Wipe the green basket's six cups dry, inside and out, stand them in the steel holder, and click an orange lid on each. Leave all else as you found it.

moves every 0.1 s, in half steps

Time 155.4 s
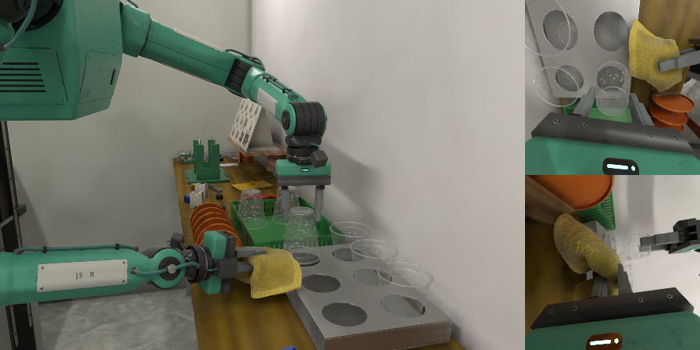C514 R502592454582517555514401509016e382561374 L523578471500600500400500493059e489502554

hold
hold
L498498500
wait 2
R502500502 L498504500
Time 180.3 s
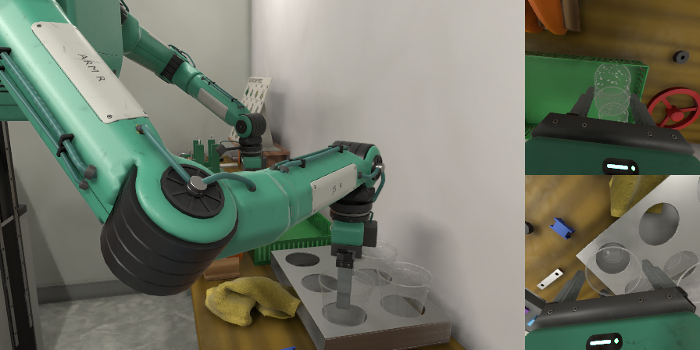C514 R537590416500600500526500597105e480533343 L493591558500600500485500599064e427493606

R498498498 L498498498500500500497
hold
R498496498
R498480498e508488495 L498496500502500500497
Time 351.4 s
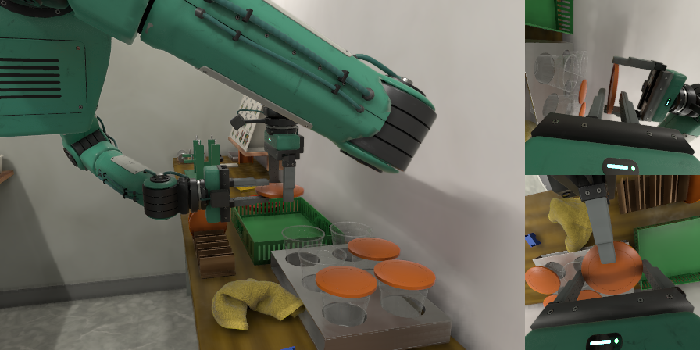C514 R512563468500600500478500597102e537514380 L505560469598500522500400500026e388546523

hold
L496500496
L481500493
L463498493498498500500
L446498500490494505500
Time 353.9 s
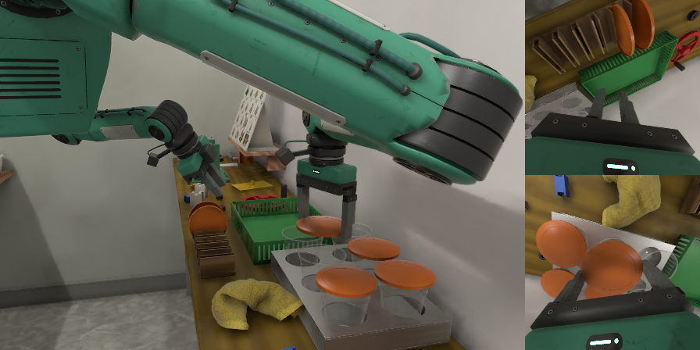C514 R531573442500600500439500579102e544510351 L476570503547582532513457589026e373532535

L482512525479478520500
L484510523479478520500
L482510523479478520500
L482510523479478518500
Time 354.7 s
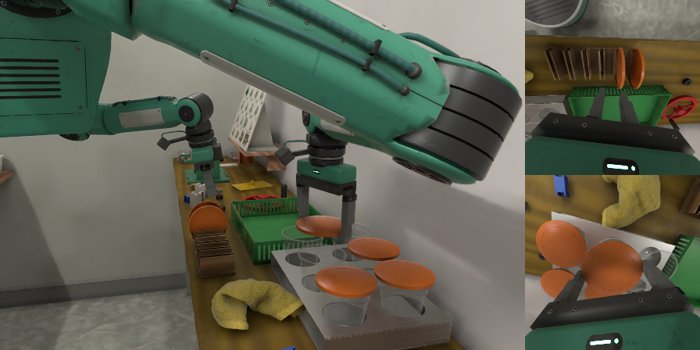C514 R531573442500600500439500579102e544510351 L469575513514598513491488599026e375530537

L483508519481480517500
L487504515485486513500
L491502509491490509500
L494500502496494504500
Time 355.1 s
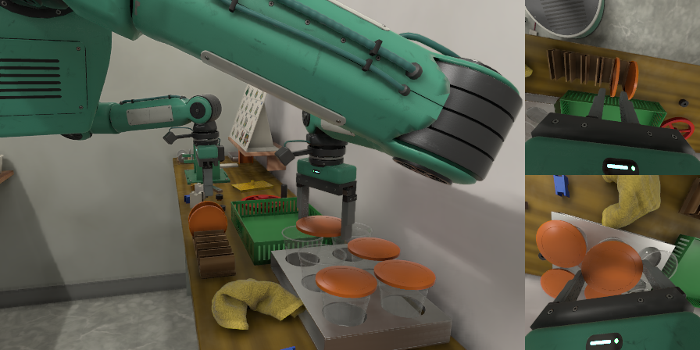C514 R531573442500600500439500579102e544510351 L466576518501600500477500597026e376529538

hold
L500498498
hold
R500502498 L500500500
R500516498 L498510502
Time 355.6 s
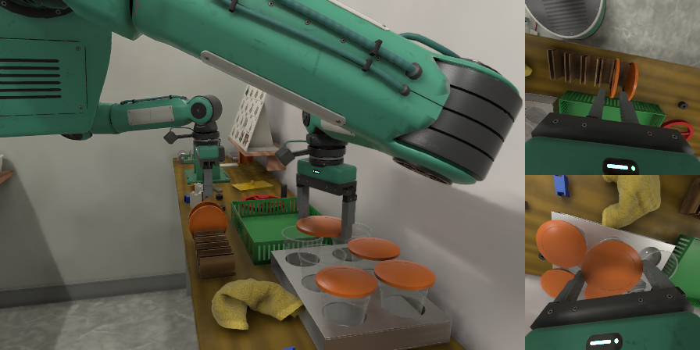C514 R531573442500600500439500579102e544510351 L466577518500600500476500597026e376529538

R498532498 L496524502500500500497
R498552500 L496538504
R500562500 L498548504500500500497
R498550498 L498546500
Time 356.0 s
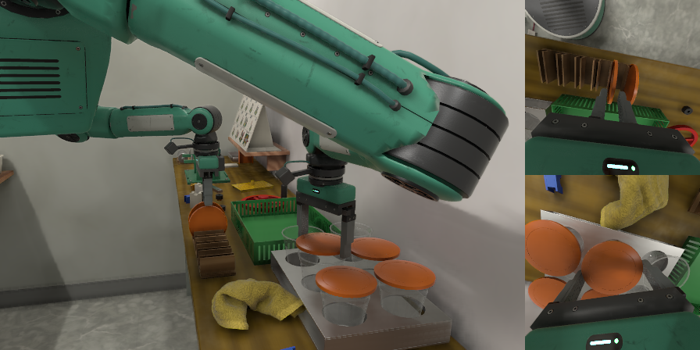C514 R531584443500600500439500579102e541515352 L466585519500600500476500597020e375531536

R498528498 L500538498502500500497
R498518498 L500524494
R500520498 L500512494500500500497
R500524498 L500504496
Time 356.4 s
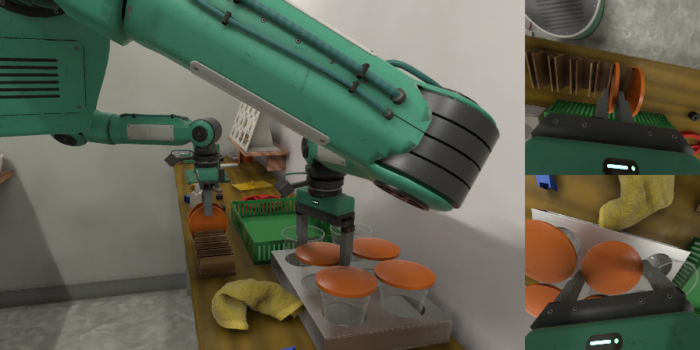C514 R531588443500600501439500579102e540517352 L466591519500600500476500597014e375533535

R500524496 L502502498500500500497
R500526496
R500522496 L502498500500500500497
R500510496
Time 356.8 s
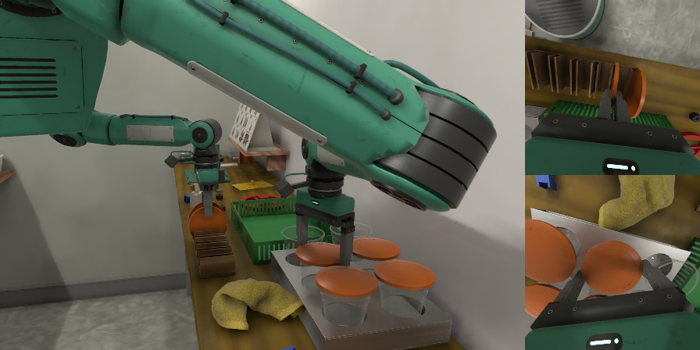C514 R531588443500600501439500579102e540517352 L466591519500600500476500597006e375533534

R500496496 L500498500500500500497
R498484496
R498474496e508484503 L500496498
R498480496 L498482496500500498507
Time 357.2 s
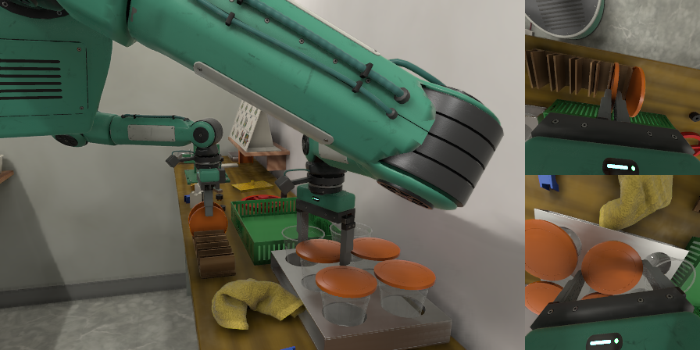C514 R532585443500600500439500579102e541516352 L466591519499600500476500597006e375533535

L498464496
R498496498 L498440498
L500424498
L500436498
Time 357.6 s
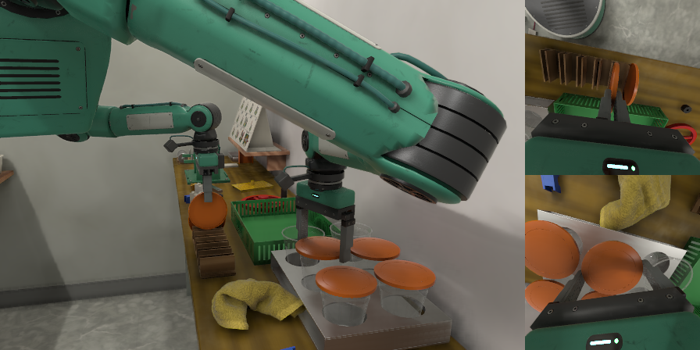C514 R531585443500600500439500579102e542515352 L466579519501600500476500597006e375530537

L498458498
L498478498
L500492498
L500498498
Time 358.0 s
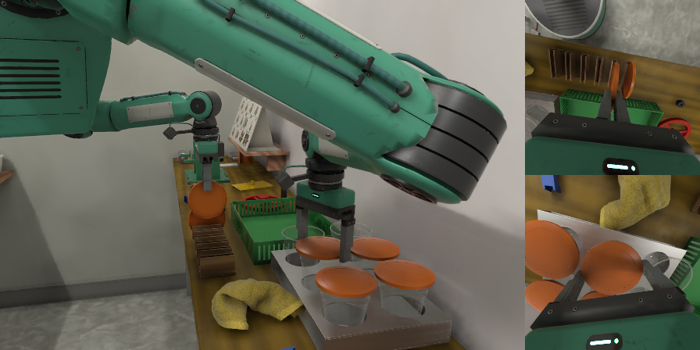C514 R531585443500600500439500579102e542515352 L466574519500600500476500597006e376528539

hold
R500500498 L500498498502502500500
R500510498 L504498498504504498500
R498518498 L510496495508508495500
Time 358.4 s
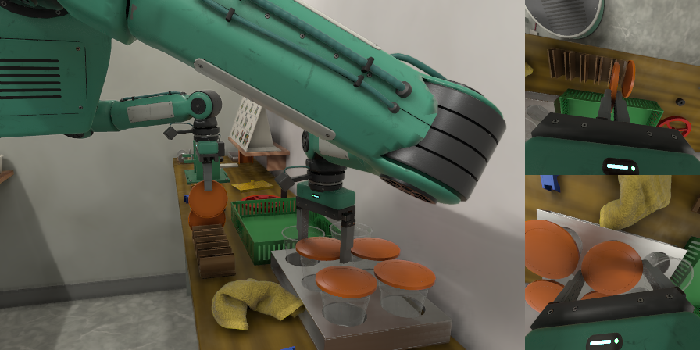C514 R531585443500600500439500579102e541516352 L466574519500600501478499597006e376528539

R498516498 L518494495515516491500
R500508498500500500510 L526492494519524487500
L530490494521526482500
L530488494523526482500
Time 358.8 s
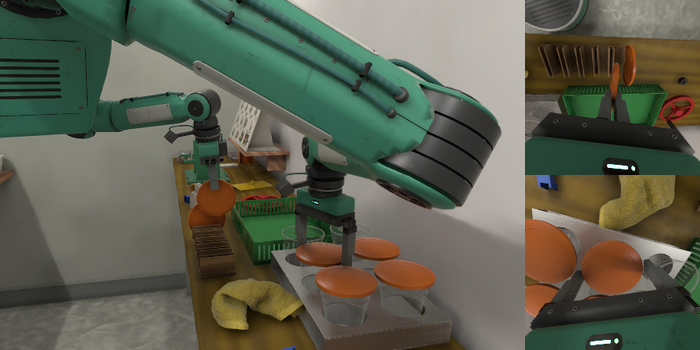C514 R531588443500600500439500579110e541517352 L472573518511598513493487599006e378528539

L530490494523524484500
R498496498 L529490492523526484500
R500484498 L529490492523526484500
R500464498 L529488492521526484500
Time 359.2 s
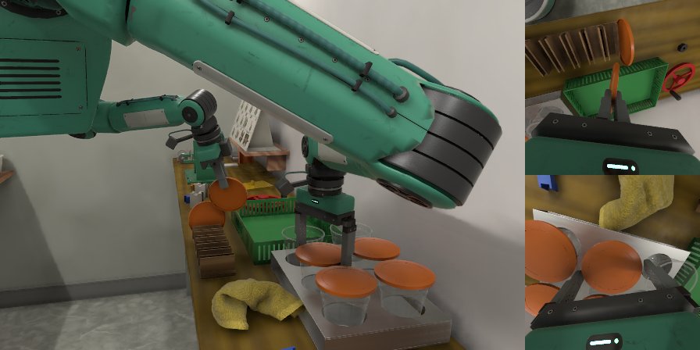C514 R531587443500600500439500579110e541516352 L479571517527593526510470595006e379529539

R498436498 L531486492521526482500
R498414502 L531488492523524482500
R501408516500504500500e518462521 L529488492523524484500
R503414536500510500500e515464541 L529488492523526484500
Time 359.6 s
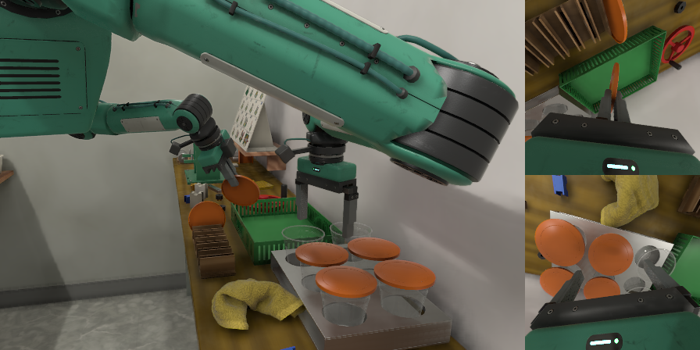C514 R532570444500600500440500580110e544510353 L486568516544583534523453585006e379529539

R502432562500516502500e507474566 L529488492523526482500
R506450582500522502500 L531488490521524482500
R507460592500524500500 L533488490523524484500
R507464592500524500500 L533488488525524482500
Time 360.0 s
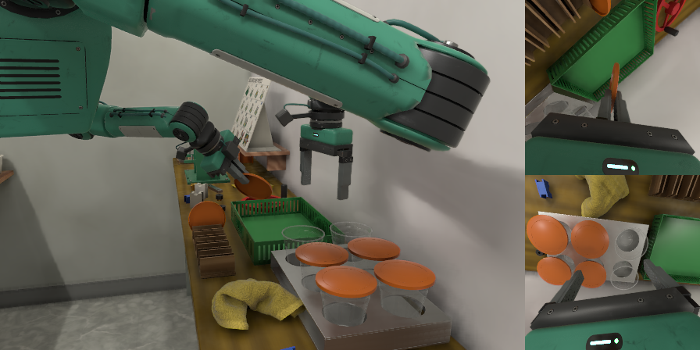C514 R533559459500600500451500587110e544505370 L492567514558572537530438573006e379529539

R505466590500524500500 L535488485523522482500
R505466590500524500500 L537490485523522482500
R505468592502522498500 L537490485525520480500
R503472592502520498500 L537490485526520478500e510510493
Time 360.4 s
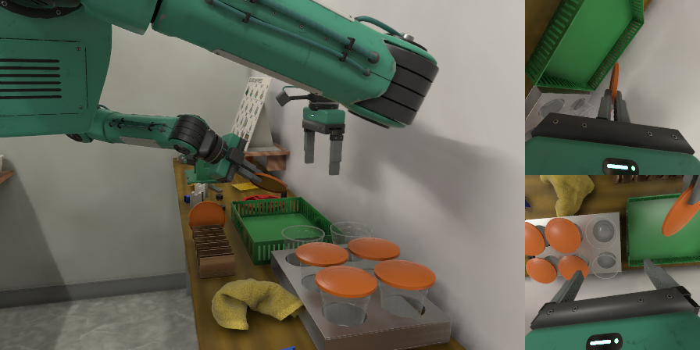C514 R535551483500600500470500595110e539501391 L502564511575554538531420552006e380531537

R497478590500514500500 L541490483526518478500
R490486585500510500500e454470590 L543490481525518480500
R489492563 L543492481525518480500
R491496539 L543490481524516478500
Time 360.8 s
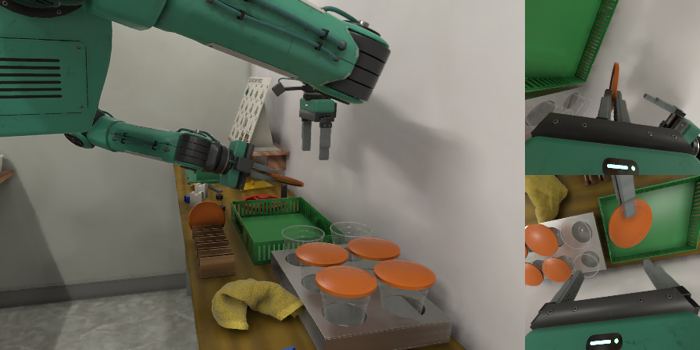C514 R534548501499600499478501597110e530495409 L511563508588533535523408531006e383534535

R497498516 L543492479526516476500
L543492479526516476500
R500498496 L541492481524514478500
L539492481523514480500
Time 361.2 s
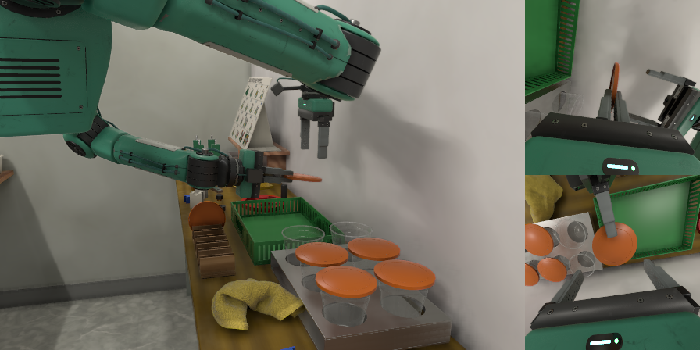C514 R533548504500600500478500597110e529495411 L520562505595514529510401513006e387540529

L529494484519512485500
L517494491513508489500
L508496493
hold
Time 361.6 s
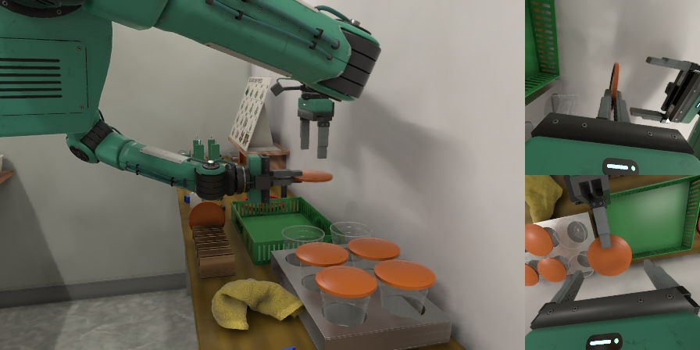C514 R533548504500600500477500597110e529495412 L526561503597500523500400500006e389543527

hold
hold
R500510494
R499522492
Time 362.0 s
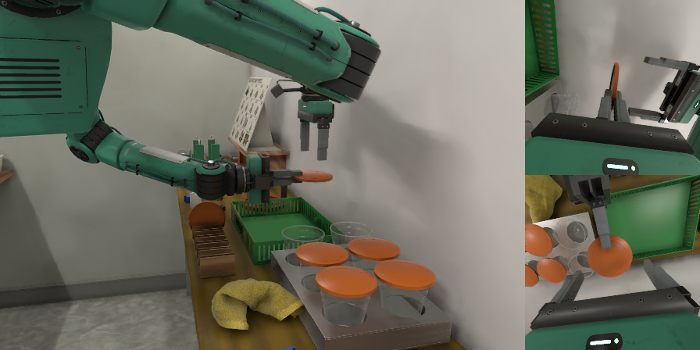C514 R533550504500600500477500597110e529496411 L526561502597500523500400500006e389543527

R499540490
R499552488
R499552490
R500542494
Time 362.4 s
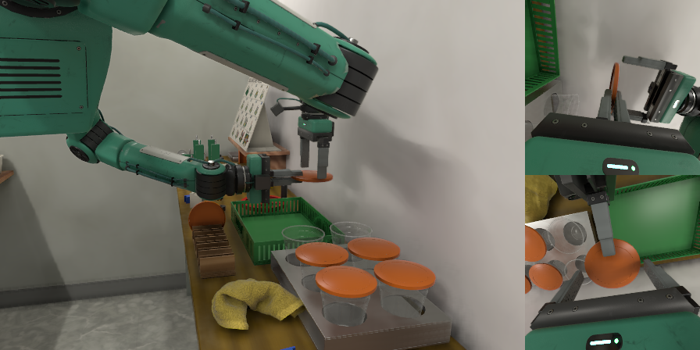C514 R533560502500600500477500597110e527501410 L526561502597500523500400500006e389543527

R498528496
R498512496
R498502496
R500500496
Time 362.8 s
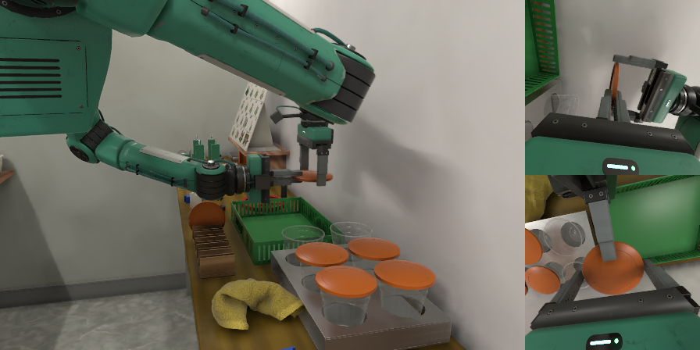C514 R533563502500600500477500597110e527503410 L526561503597500523500400500006e389542527

hold
R500498498502500500460
R498496498502500500460
R498498496500500500460
R498498496500500500490 L500498498
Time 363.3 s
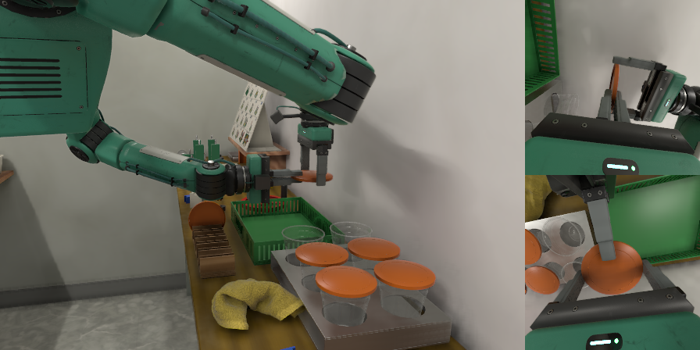C514 R533564502500600500477500597102e527503410 L526561502597500523500400500006e389542527

R498498496500500500490
R498498496500500500490
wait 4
L500498498502500500520
hold
hold
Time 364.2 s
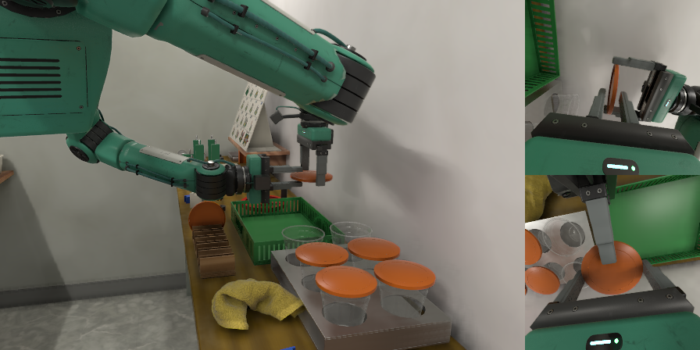C514 R533564502500600500477500597102e527503410 L526561502597500523500400500025e389542527

hold
L492496495
L473496492e486494507
R500496496 L453498491494498500500e469490510
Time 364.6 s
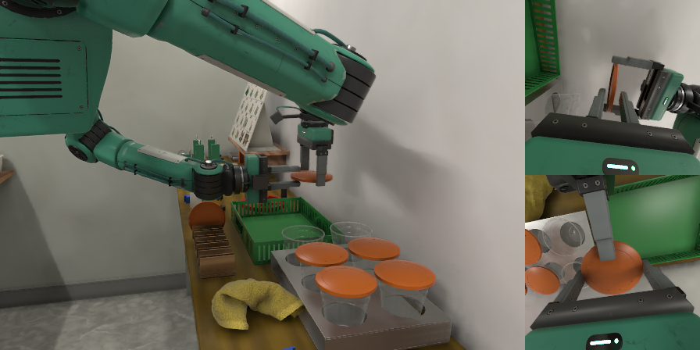C514 R533564502500600500477500597102e527504410 L525561502597500523500400500026e387542528

L435500495486494505500e454488507
R503498492500498500500 L436502503478488508500e456488505
R509504483500494500500 L453504511473486510500
R522510466500486500500 L469504516469484510500
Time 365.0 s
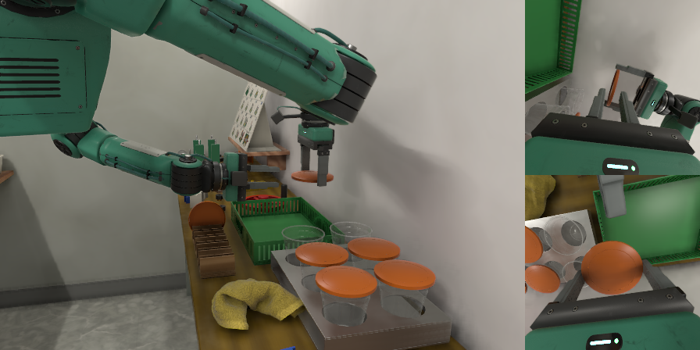C514 R534564501500600500475500597102e527504408 L511561503595510529505401516026e378539530

R538518449500478500500e529504458 L475504518469484512500
R546520439500472500500e532504450 L473504516469484512500
R549520432500468500500e532506444 L471502518471484510500
R545522433500468500500e528508442 L469504518471484510500
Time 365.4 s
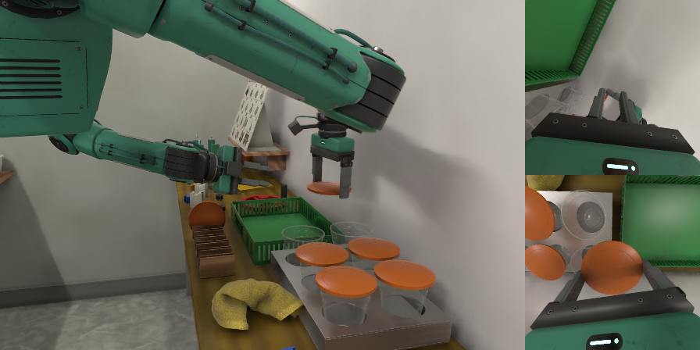C514 R542568490500600500459500591102e535505396 L506563507590524536510408537026e375537531

R546522437500470500500e522508446 L471504516469484512500
R538518447500476500500e517504457 L471504516469484512500
R527512462500484500500 L471506518471484512500
R514506477500490498500 L471506516471484512500
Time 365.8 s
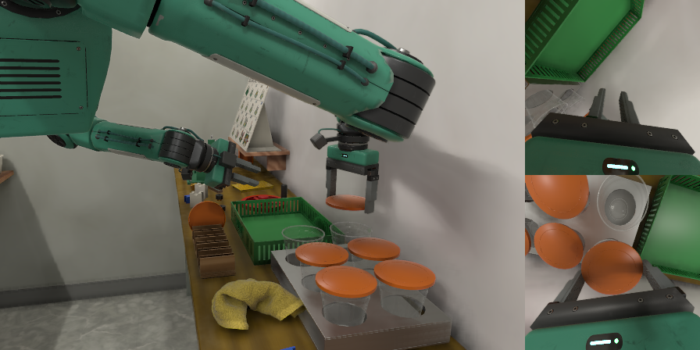C514 R552573477499600500440500580102e539506386 L498564512582543539512422561026e372533534

L469506516471482514500
L469506514471482516500
L469508514473482516500
L469510516473482516500
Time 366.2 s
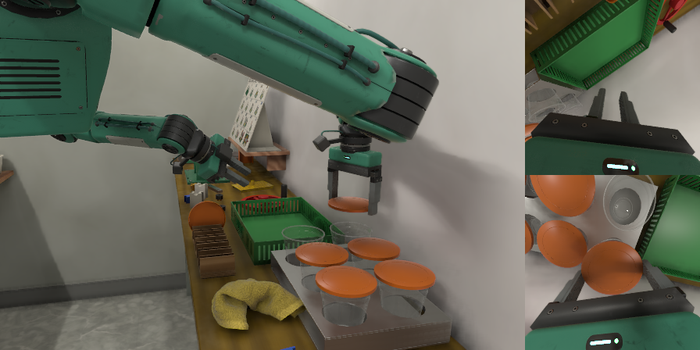C514 R552573476500600500439500579102e539506385 L492566516570560538510439578026e370530536

L469510514473482518500
L467510514475482520500
L467510514477482520500
L469510514478482522500
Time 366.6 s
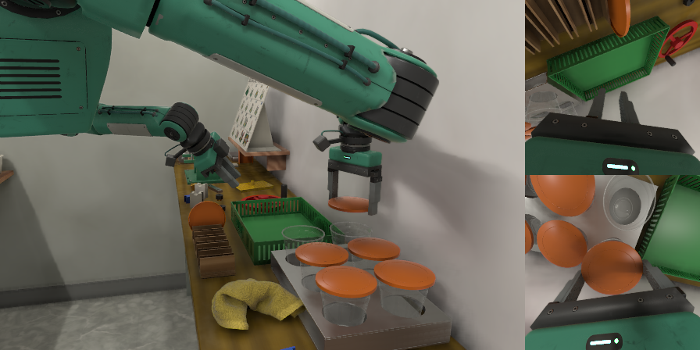C514 R552573476500600500439500579102e539506385 L484569519556576533506456590026e369526539

L467512514478482524500e511484513
L467512512478482524500e511484513
L467512512480482524500
L467512510480482524500
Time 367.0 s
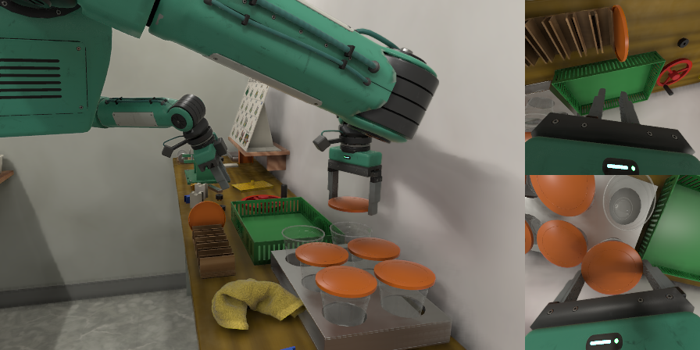C514 R552573476500600500439500579102e539506385 L477572523536590526499473596026e370523541

L467510510478480524500
L467510510478482524500
L467510512480482524500
L467510510480482524500
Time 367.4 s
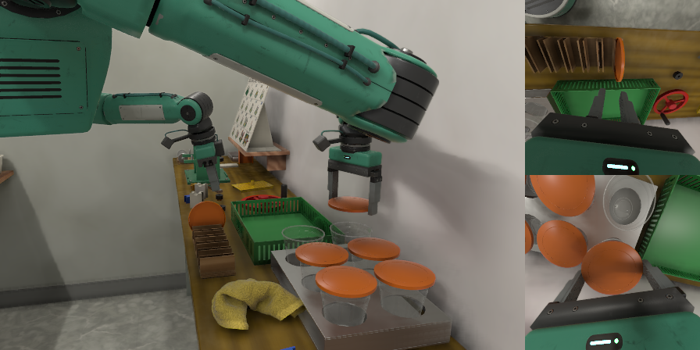C514 R552573476500600500439500579102e539506385 L470575526516598514488488599026e371521543

L469508510480482522500
L473506508483484519500
L480502505487488515500
L488500501493494509500
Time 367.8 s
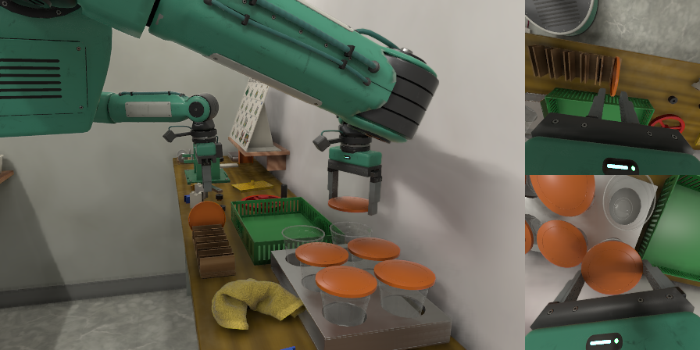C514 R552573476500600500439500579102e539506385 L465576528502600502479498598026e372521543

hold
hold
hold
R500514498 L500512502
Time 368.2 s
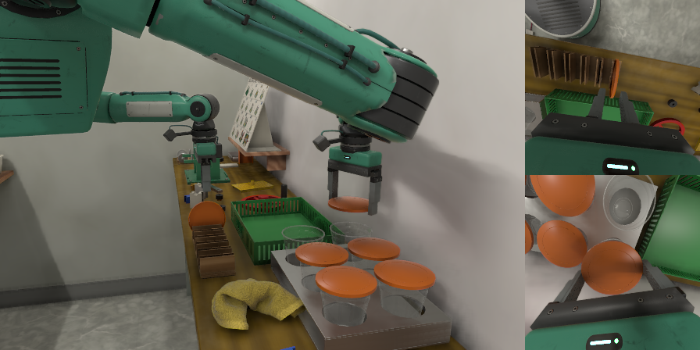C514 R552574476500600500439500579102e539506385 L464577528500600500477500597026e372521543

R500534498 L500526504500500500497
R500554500 L500540506
R502562500 L500548506500500500497
R502550498 L500546500500500500497
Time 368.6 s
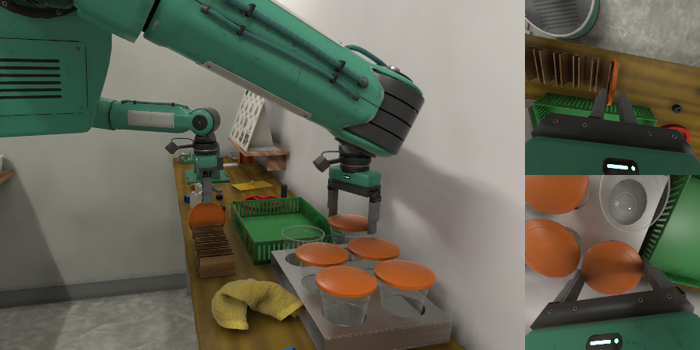C514 R553586477500600500439500579102e536511387 L464587530500600500477500597020e372523542

R500530498 L500538496502500500497
R500518496 L500524494502500498497
R498518494 L499512492500500498497
R498522494 L502504496500500500497
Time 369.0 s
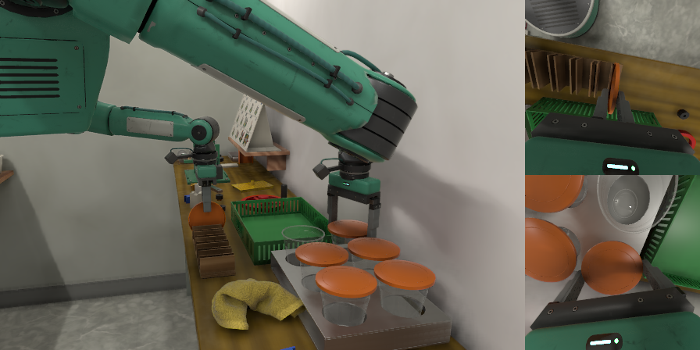C514 R553588477501600501439500579102e535513388 L464592529500600500477500597014e372525540

R500524496 L502502498500500500497
R500524496 L502500500500500500497
R500522496 L502498500500500500497
R500510494 L502498500500500500497
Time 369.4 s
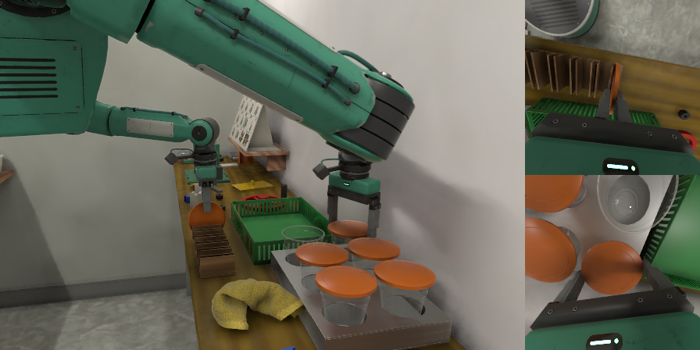C514 R553588477500600501439500579102e534513389 L464592529500600500477500597009e372526540

R500496494
R498482496e506488500 L500498498500500500497
R498472496e508482501 L500494496
R498478494 L498482496
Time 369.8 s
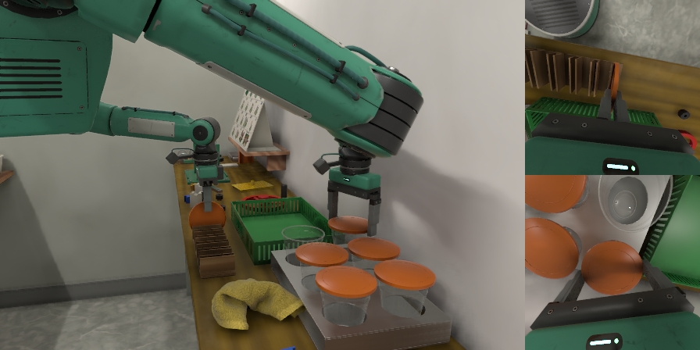C514 R553585477500600500439500579102e536511387 L464591529500600500477500597006e372526540

L498464496502500500507
L500440498
L500424498
L498436498
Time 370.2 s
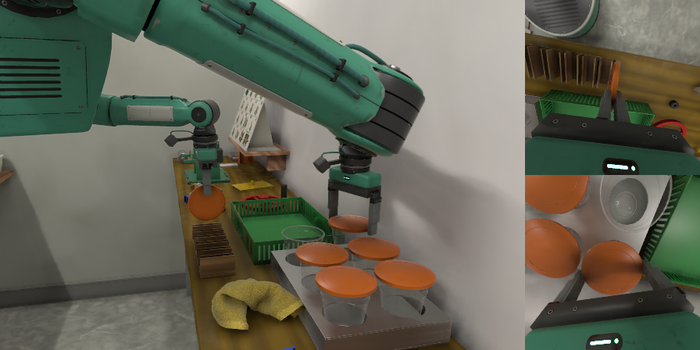C514 R553585477500600500439500579102e536511387 L464578529500600501477499597006e372522542

L498456498
R498498498 L498478496
hold
L500498498
hold
R500500498
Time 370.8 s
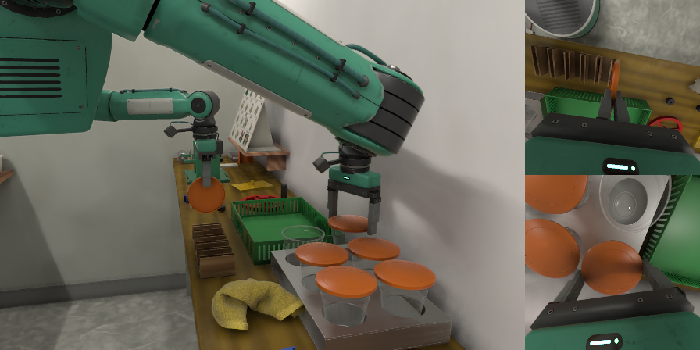C514 R553585477500600500439500579102e536511387 L464574529500600500477500597006e372520544

R500508498 L504496494504504496500
R498516496 L507494491507510491500
R498514496 L511492487511516485500
R500508496500500500510 L517492485517520481500
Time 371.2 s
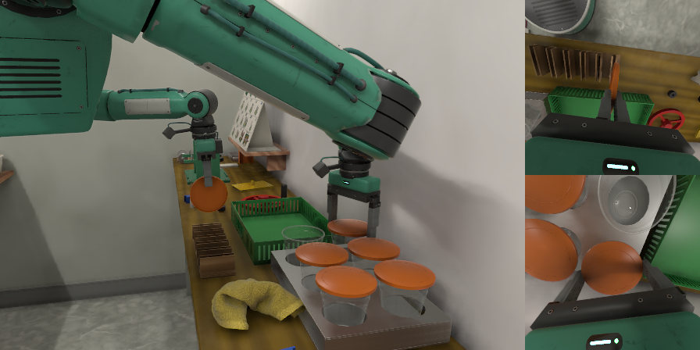C514 R553588477500600500439500579102e535512388 L466573528507600505484496599006e371519544

L519490483518524477500
R500500496 L521488482518524477500
L521488482518524477500
R500496498 L521488480518524477500
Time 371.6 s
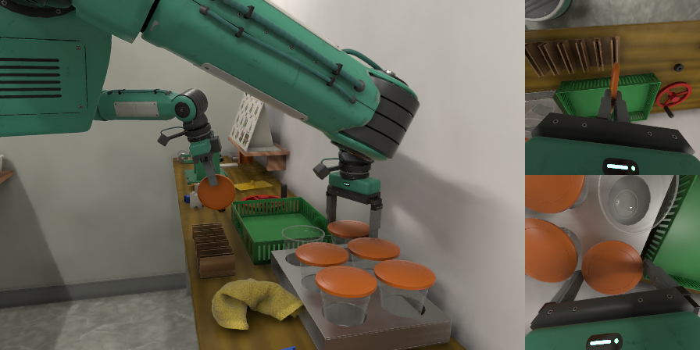C514 R553588477500600500439500579110e535512388 L470572525526595516500483599006e368519543

R498480498 L521488480518524477500
R498460498 L521488480518524477500
R500430496 L521486480518524477500
R494406498500502500500 L519486481518524477500
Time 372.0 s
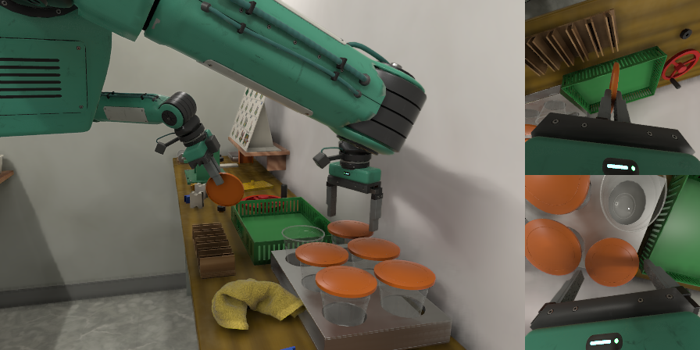C514 R553580477500600500439500579110e537509386 L475569521545586522514469594006e364518542

R472402502500508502500e520460497 L519486479520524476500
R448412506500514502500 L519486479520522478500
R427430511500520500500 L520486478520522478500
R411450514500524500500 L520488478522522478500
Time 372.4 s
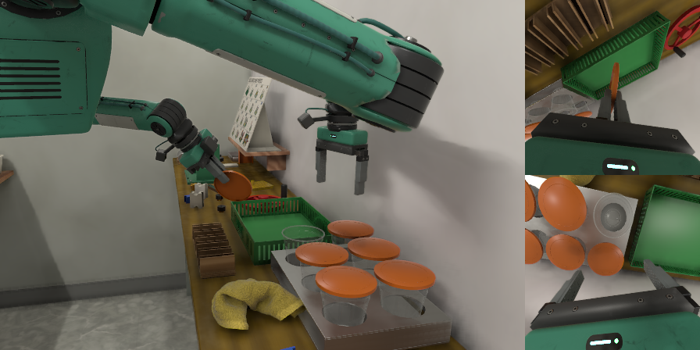C514 R543561479500600500447500585110e541503386 L480567517563573525523452584006e361519541

R403460517500526500500 L520488476524522478500
R401462517500528502500 L520488476524520478500
R401462517500528502500e483500537 L520490476527518480500
R403464523500526502500e479496544 L520490474529516480500
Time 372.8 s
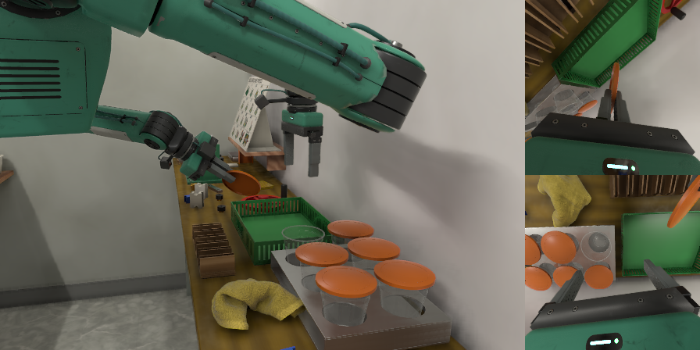C514 R521552483500600500466500594110e537503392 L485565512578557526526433569006e359523538

R415470542500522500500 L520490474529514480500
R432478559500516500500 L520492474529514482500
R458488555 L520492476531512482500e507530479
R481494541 L520492474533512482500e506532477
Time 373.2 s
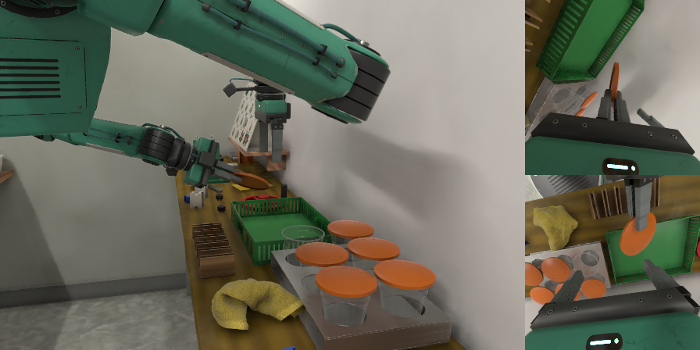C514 R506548495500600500478500597110e530502406 L489563507588539528522416549006e359530532

R493498519 L522492472533510484500e506534471
R498498502 L520492470533510484500e506532471
L518492471533510482500
R500498496 L518492473531510482500
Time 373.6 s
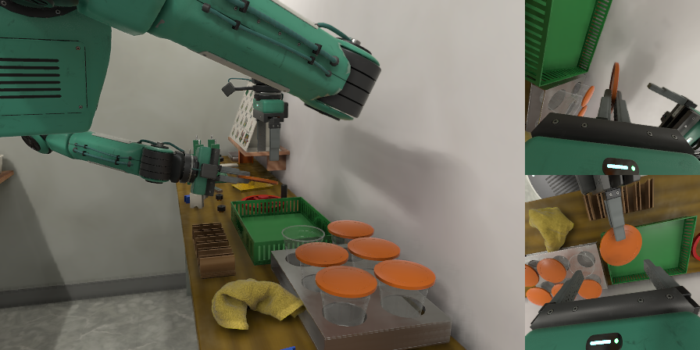C514 R506548497500600500477500597110e528502408 L494562502594519528513404525006e360537526

L518492475531510482500
L518494475531510484500
L514494477523508488500
L509494483515506491500
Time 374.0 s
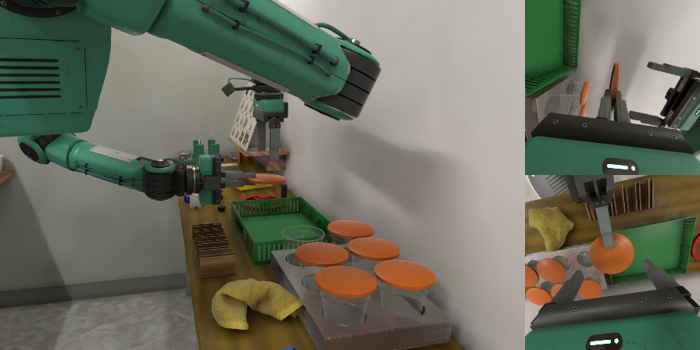C514 R506548498500600500477500597110e528502408 L498561497597503524502400503006e362542521

hold
hold
L498498498502500500500
hold
